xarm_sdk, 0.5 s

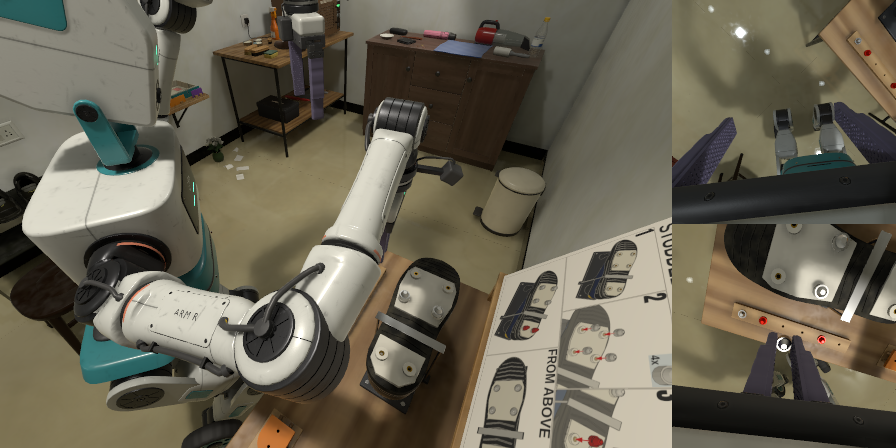R 465 -246 215, -1 1 -100, -67 -74 0, 18. L 433 81 387, 0 0 -100, 0 -100 0, 128. Base. Camera 251 -575 660, 25 67 -70, 93 -36 0
right.set_servo_cartesian([464.5, -245.6, 214.8, -179.9, 0.7, -42.2])
right.set_gripper_position(120)
left.set_servo_cartesian([432.7, 80.9, 386.6, 179.9, 0.0, 0.1])
left.set_gripper_position(850)
base.move(0.0, 0.0, 0.0)

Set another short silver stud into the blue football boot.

right.set_servo_cartesian([550.9, -315.5, 225.3, -180.1, 0.2, -33.5])
right.set_gripper_position(69)
left.set_servo_cartesian([432.8, 80.7, 386.6, 179.9, 0.0, 0.1])
